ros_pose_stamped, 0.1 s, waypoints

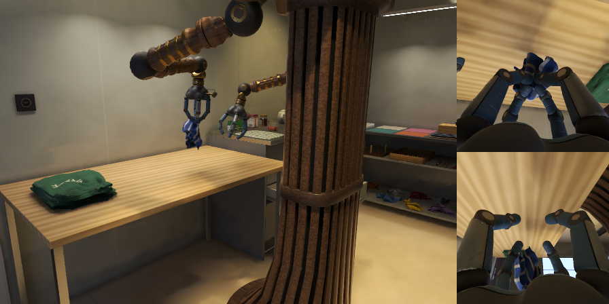R 629 -270 999, 0 42 -91, -71 64 30, 76, tips 0 -48 179, 48 0 179, 0 48 179, -48 0 179. L 631 -10 1108, 8 2 -100, -82 57 -6, 11, tips 0 15 173, 12 0 173, 0 -15 173, -14 1 173. Base. Camera -670 1101 1319, 68 -70 -22, -72 -69 0
right_pose: {position: {x: 0.6295, y: -0.2701, z: 0.9991}, orientation: {x: -0.373, y: 0.902, z: 0.200, w: 0.083}}
right_gripper: {position: 0.0758}
right_thumb: {thumb_x: 0.0000, thumb_y: -0.0476, thumb_z: 0.1793}
right_index: {index_x: 0.0476, index_y: 0.0001, index_z: 0.1791}
right_middle: {middle_x: 0.0000, middle_y: 0.0477, middle_z: 0.1793}
right_ring: {ring_x: -0.0475, ring_y: 0.0000, ring_z: 0.1791}
left_pose: {position: {x: 0.6314, y: -0.0101, z: 1.1079}, orientation: {x: -0.461, y: 0.886, z: -0.012, w: 0.041}}
left_gripper: {position: 0.0107}
left_thumb: {thumb_x: 0.0000, thumb_y: 0.0150, thumb_z: 0.1735}
left_index: {index_x: 0.0124, index_y: 0.0003, index_z: 0.1726}
left_middle: {middle_x: 0.0000, middle_y: -0.0153, middle_z: 0.1730}
left_ring: {ring_x: -0.0144, ring_y: 0.0012, ring_z: 0.1731}
base: {forward: 0.0000, left: 0.0000, turn_left: 0.000}

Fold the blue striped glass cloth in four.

right_pose: {position: {x: 0.6296, y: -0.2697, z: 0.9989}, orientation: {x: -0.373, y: 0.902, z: 0.199, w: 0.082}}
right_gripper: {position: 0.0760}
right_thumb: {thumb_x: 0.0000, thumb_y: -0.0477, thumb_z: 0.1793}
right_index: {index_x: 0.0477, index_y: 0.0001, index_z: 0.1791}
right_middle: {middle_x: 0.0000, middle_y: 0.0471, middle_z: 0.1792}
right_ring: {ring_x: -0.0477, ring_y: 0.0000, ring_z: 0.1791}
left_pose: {position: {x: 0.6310, y: -0.0101, z: 1.1078}, orientation: {x: -0.462, y: 0.886, z: -0.012, w: 0.039}}
left_gripper: {position: 0.0000}
left_thumb: {thumb_x: 0.0000, thumb_y: -0.0048, thumb_z: 0.1599}
left_index: {index_x: -0.0182, index_y: 0.0004, index_z: 0.1486}
left_middle: {middle_x: -0.0003, middle_y: 0.0153, middle_z: 0.1500}
left_ring: {ring_x: 0.0164, ring_y: 0.0003, ring_z: 0.1492}
base: {forward: -0.0002, left: -0.0002, turn_left: 0.000}
